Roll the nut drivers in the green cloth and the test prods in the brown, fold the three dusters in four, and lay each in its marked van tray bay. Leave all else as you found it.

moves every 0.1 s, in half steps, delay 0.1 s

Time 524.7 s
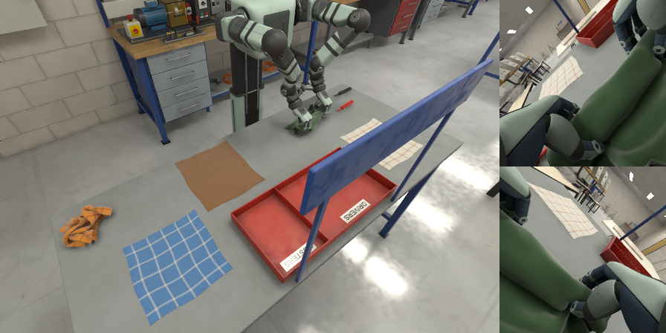C545 R565682499508599507569500428014t510521605i518550606m504546606r489540602e521579480 L591684528493600493431500572025t514492604i518449605m503460606r489461603e611581546

R501488502 L496484499
R501486502 L496484499
R499486503 L496484501
R499488503 L496484501
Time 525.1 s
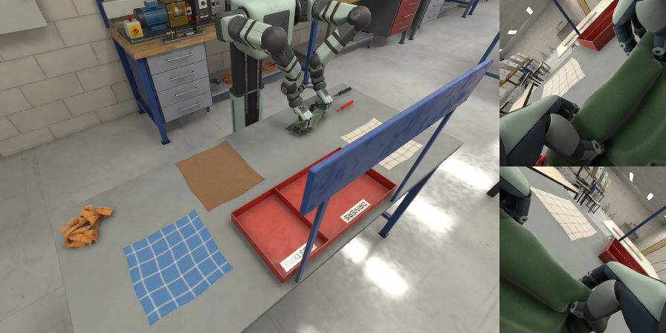C545 R565679499508599507569500428014t509521605i518550606m504546606r489540602e520577480 L590681528493600493431500572025t514492604i518449605m503460606r489461603e611578546

R501492504
hold
R499498503
hold
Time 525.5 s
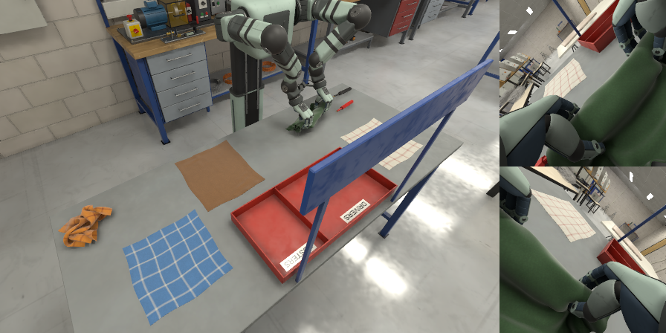C545 R565678499508599507569500428014t509521605i518550606m504546606r489540602e520576481 L590680528493600493431500572025t514492604i518449605m503460606r489461603e611578546

hold
L496496501
hold
hold
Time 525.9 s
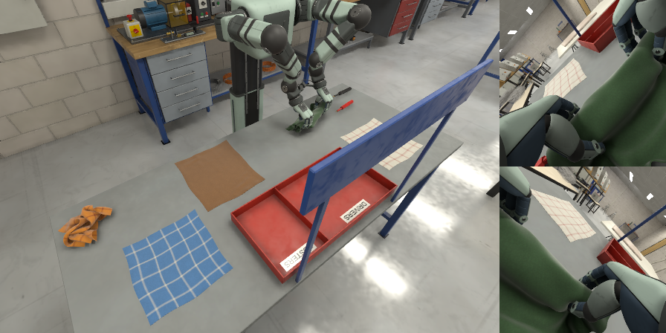C545 R565678499508599507569500428014t509521605i518550606m504546606r489540602e520576480 L590679528493600493431500572024t514491604i518449605m503460606r489461603e611577546

hold
Lt500483498i500507498
hold
hold
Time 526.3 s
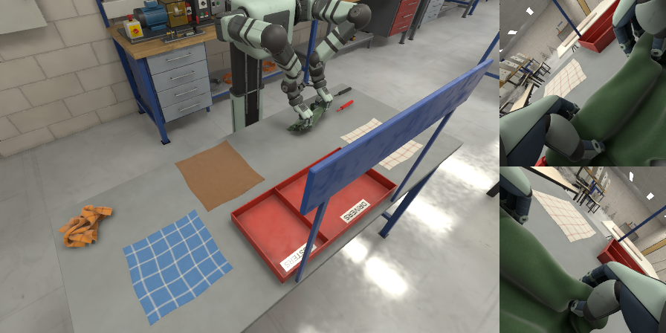C545 R565678499508599507569500428010t510524604i518549606m504545606r489540602e520576481 L590679528493600493431500572023t514491604i518451605m503460606r489460603e611577545

hold
Lt500482498
hold
hold
hold
Li499507498
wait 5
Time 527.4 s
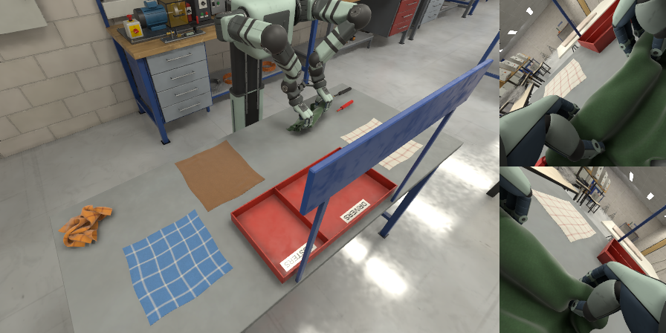C545 R565678499508599507569500428010t510524604i518549606m504544606r489540602e520576481 L590679528493600493431500572023t514491605i518451605m503460606r489460603e611578545

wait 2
R497484499499502498500 L499484496497504499500
R497470497497506497500 L501470491497506497500
R496466495497508497500 L503464491497506497500
R497466497497506497500t503511498i499492498 L501464491497506497500
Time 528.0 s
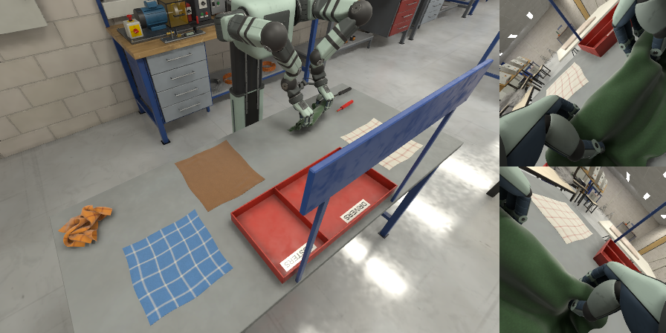C545 R565674498509599506567498426010t510524604i518549606m504544606r489540602e520574481 L591676527494600492433502574023t514491605i517451605m503460606r489460603e611575546

R498466494497506497500t503507499i499494499m499497499 L501464491497506497500
R496468493497506497500t503506499i499495499 L503466489496506495500
R492468490494508496500t502507499i500494498m500496498r501499500 L501466483496508495500
R490466489494510494500t502508499 L496468476494510496500
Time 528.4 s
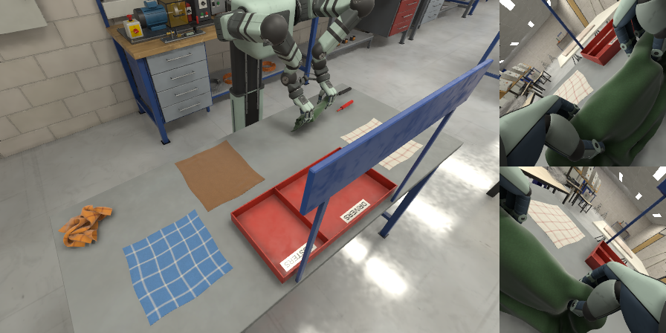C545 R565667496512599503563495423012t511523605i518549606m503544606r489540602e520569482 L592668524496599490437506577023t514491605i517452605m503460606r489460603e611567548

R489468487494512494500t502510498i500493498 L496468474494510494500
R489468487494512494500t502511498i499493498m500496498r500499500 L496466474494512494500
R490468489494512496500t502512497 L496466474492512496500
R490468489492510496500t503513497i499492497m500495498 L498468473492510496500
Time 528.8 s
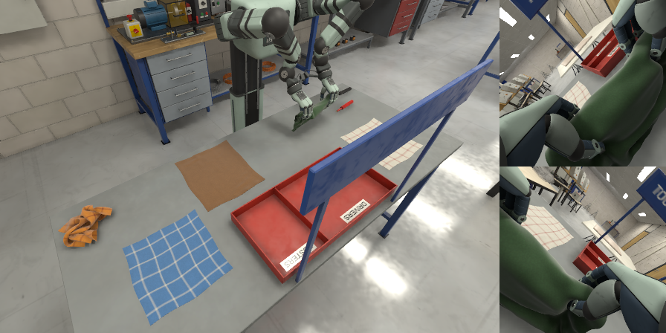C545 R562661493517599497556488418011t511522605i518549606m503544606r490539602e521564484 L592662518499599486444511582022t514491605i517452605m503460606r489460603e612561551

R490468489492510494500t503514497i499491497e510474518 L498468473494510494500
R489470487494512494500t503515497i499490497e516468529 L496468474494512494500
R487470487494512494500e521462539 L496466474492512494500
R488470489494510496500t503515496m501494497e517462541 L496468476492510496500
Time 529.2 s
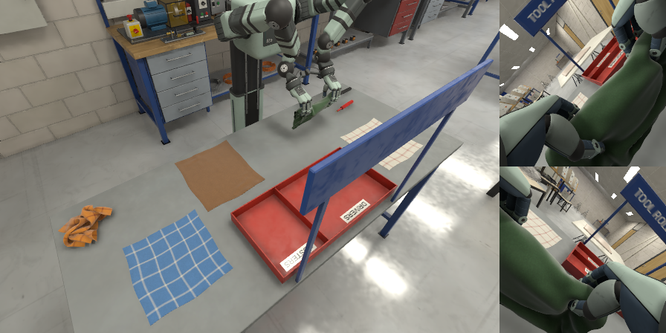C545 R561654489520597491549482414010t510523605i518549606m503544606r490538602e524558488 L592655511502598481451518586022t514491605i517452605m503460606r489460603e613557555

R494482494495506497500 L496480487497506497500
Ri499489496
hold
R496498501
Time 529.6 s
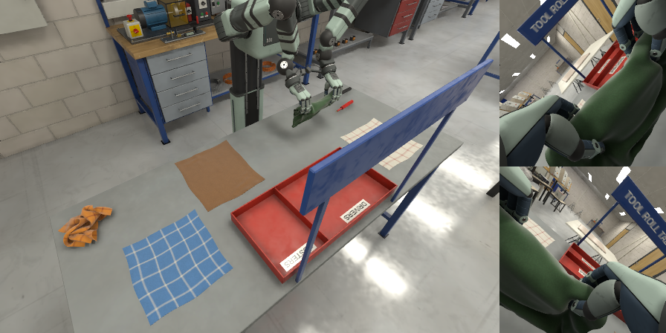C545 R560651488522597488545479413010t510523604i517549606m503544606r490538602e526553494 L592652509503598478455521587022t514491605i517452605m503460606r489460603e614554557

hold
hold
hold
L497498503
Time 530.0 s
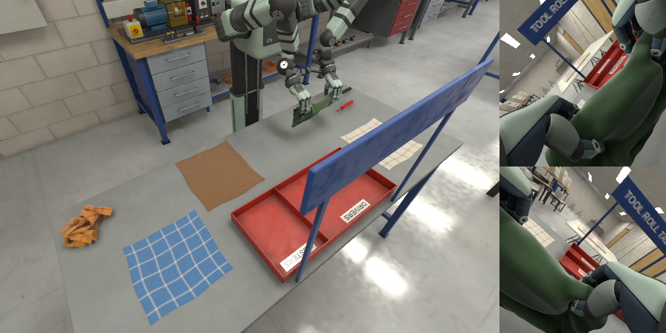C545 R560651488522597488545479413010t510523604i517549606m503544606r490538602e526553494 L592652509503598478455521587022t514491605i517452605m503460606r489460603e614554557

R497500503
hold
hold
hold
R497498503
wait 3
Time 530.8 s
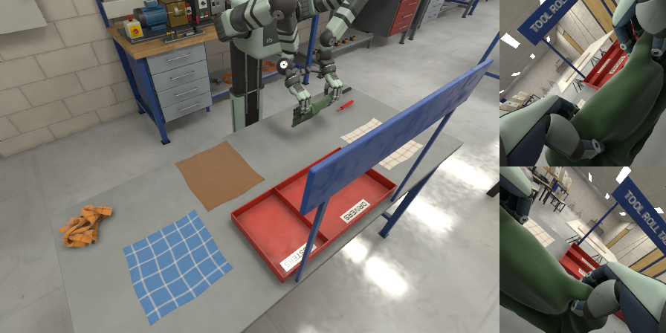C545 R560651488522597488545479413010t510524604i517549606m503543606r490538602e527553495 L592652509503598478455521587022t513491605i517452605m503460606r489460603e614554557

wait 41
B501499500
B504494500
L496498501 B511485500
B519475500
B526466499
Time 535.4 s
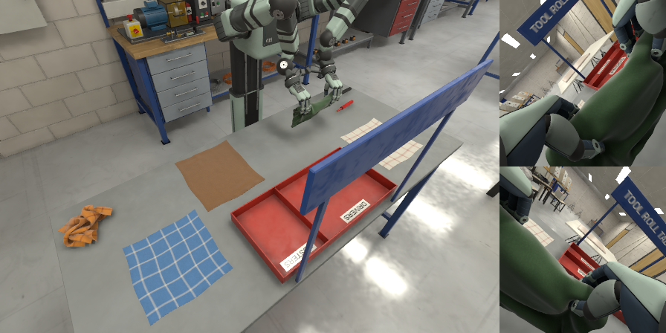C545 R559651486521597487545479414010t510523604i517549606m503543606r490538602e525553491 L591652507503597478455521587022t513491605i517452605m503460606r489460603e613554554

B530459499
B534453499
B537449500
R498496507500500500500 B539448500
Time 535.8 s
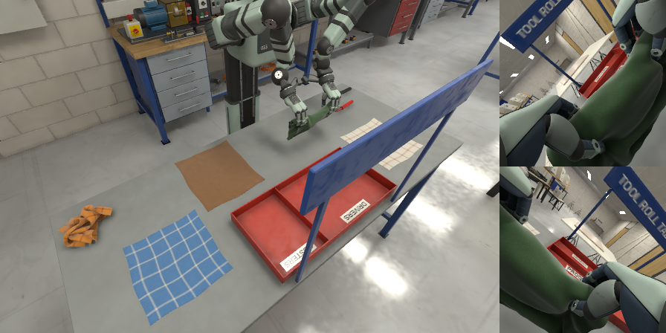C545 R550651460522597488545479413010t510524604i517549606m503543606r490538602e516553464 L583652481503598479455520587022t514491605i517452605m503460606r489460603e604554526

B538450499
B535453499
B531458500
B525466500
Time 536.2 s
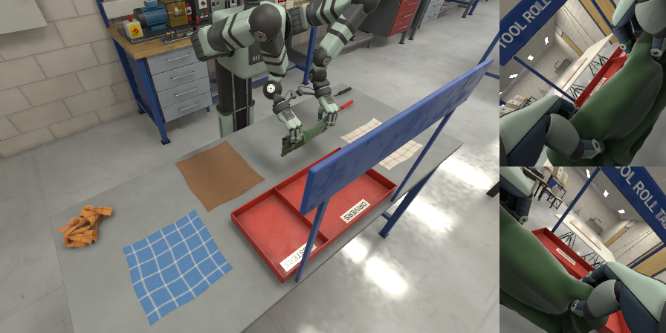C545 R542651434522597488545479413010t510524604i517549606m503543606r490538602e509553439 L575652455503598479455520587022t514491605i517452605m503460606r489460603e597554502

B519474499
B512483499
B505493500
hold
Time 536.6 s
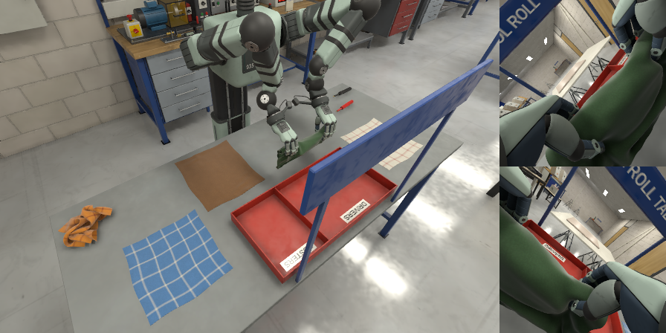C545 R538651423522597488545479413010t510523604i517549606m503543606r490538602e506553431 L570652444503598479456520587022t514491605i517452605m503460606r489460603e593554493

hold
B500500500
hold
R501496489499500498500 L501494489499500498500
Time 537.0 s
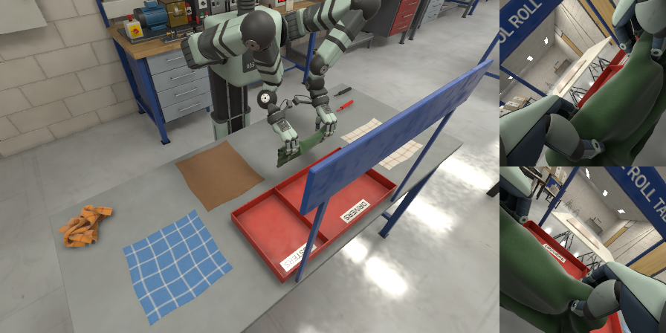C545 R539651424521597488545479413010t510523604i517549606m503543606r490538602e505553430 L571652445503598478455521587022t513491605i517452605m503460606r489460603e593554493

R512486479497500497500 L514484479497500497500
R523478474495500497500 L524478476494500496500
R527478474492500496500 L528478476492498496500
R529482467492500496500 L529480467492498496500
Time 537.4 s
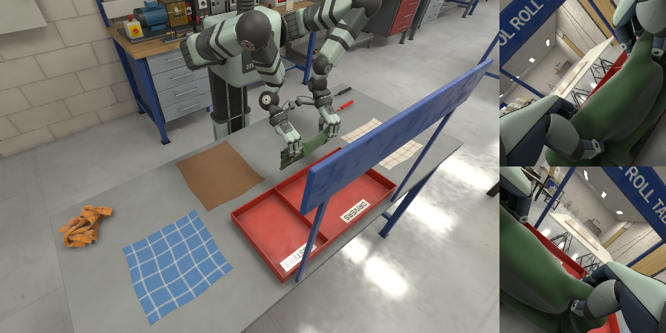C545 R541649419523596486545477414010t510524604i517549606m503543606r490538602e502552428 L574650440505597476456523587022t514491605i517452605m503460606r489460603e595553495

R530490457494500496500 L532488456494500496500
R531494448494500496500 L531494448494500496500
R531498446494500496500 L531494446492500496500
R530496448494500496500 L532494450492500496500
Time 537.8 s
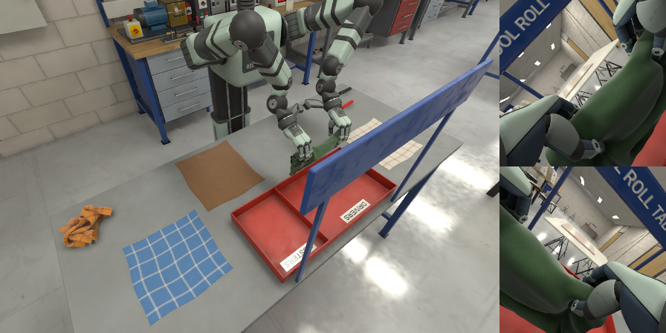C545 R549646410526595481544471415010t510524604i517549606m503543606r490538602e499551425 L582647431508596472456529585022t513491605i517452605m503460606r489460603e597554497

R533494452494500494500 L533494452492500496500
R524494465494500496500 L524494465494500496500t500482498e502516493
R510496484 L510496484
R499498498 L499496498
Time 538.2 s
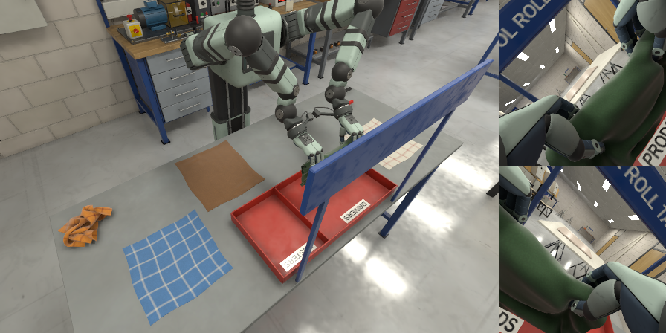C545 R556646399529593477543466416010t510523604i517549606m503543606r490538602e496553422 L589647420511594468457534584022t514491605i517452605m503460606r489460603e598556496

hold
hold
hold
hold
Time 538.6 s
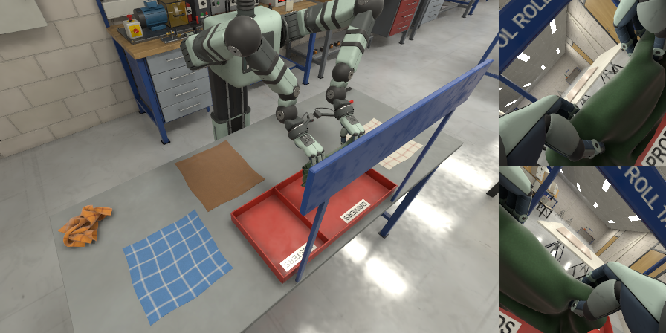C545 R556646399529593477543466416010t510523604i517549606m503543606r490538602e496553422 L589646420511594467457534583022t513491605i517452605m503460606r489460603e598557496

R498500501 L497500499
hold
hold
hold
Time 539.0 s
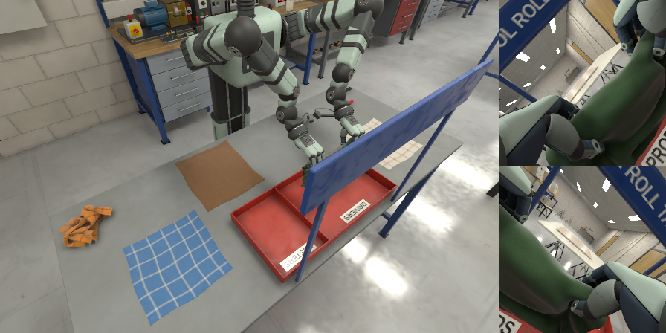C545 R556646399529593477543466416010t510523604i517549606m503543606r490538602e496553422 L589647419511594467457534583022t513491605i517452605m503460606r489460603e597557496

hold
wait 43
R506498481 L507498483
R517498463497500499500 L518498465497500499500
R523500453497500497500 L523498455
